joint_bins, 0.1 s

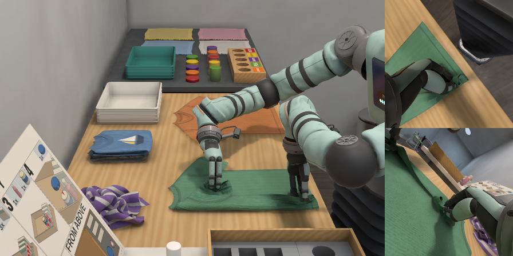R joints 47 43 -36 92 110 -60 -31, 534 -75 24, 9 36 -93, 22 90 37, 0, tips 13 40 101, 19 48 106, 4 46 105. L joints 84 28 -78 113 112 -112 44, 345 31 23, 4 67 -74, 5 74 67, 0, tips 14 -35 103, 18 -46 104, 3 -46 104. Torso joints 191. Base. Camera 856 1001 662, -22 -89 -40, -97 24 0

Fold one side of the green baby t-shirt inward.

129 127 128 127 127 128 128 0 127 125 131 128 130 130 128 129 129 128 129 128 129 128 128 128 0 127 130 130 128 126 130 128 127 129 128 128 128 128
